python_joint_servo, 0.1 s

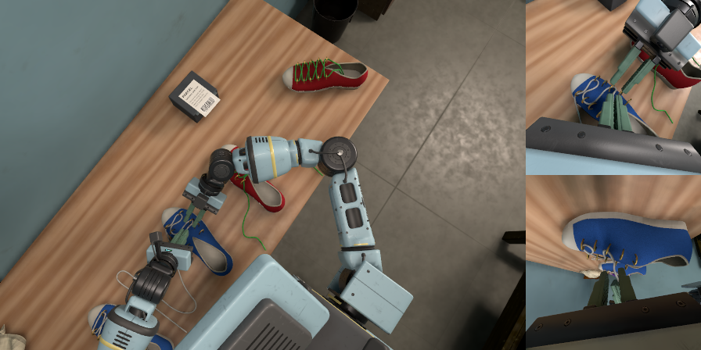R joints 123 50 -92 95 138 -54 107, 548 -115 112, -3 83 -56, -98 -12 -13, 18. L joints 132 21 -92 98 92 -52 19, 539 -71 129, 22 -57 -79, -88 -46 9, 3. Torso joints 310. Base. Camera 350 -181 1175, 10 -16 -98, -80 -60 1
right.servo_j([2.150, 0.866, -1.610, 1.662, 2.411, -0.934, 1.863])
right.gripper.move(0.018)
left.servo_j([2.306, 0.362, -1.609, 1.719, 1.600, -0.915, 0.339])
left.gripper.move(0.003)
torso.move(0.310)
base.move(0.000, 0.000, 0.000)

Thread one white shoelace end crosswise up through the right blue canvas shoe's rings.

right.servo_j([2.145, 0.860, -1.610, 1.663, 2.407, -0.926, 1.864])
left.servo_j([2.309, 0.368, -1.598, 1.717, 1.616, -0.925, 0.319])
left.gripper.move(0.000)
